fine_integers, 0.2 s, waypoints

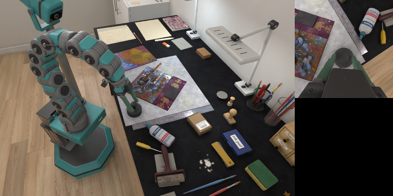R 464 64 817, 40 6 -91, 15 -99 0, 52. Camera 772 -427 1513, -29 60 -75, 90 44 1
46428,6391,81744,-30385,-2275,-6423,5207

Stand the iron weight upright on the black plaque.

46474,6365,81605,-30379,-2275,-6436,1207
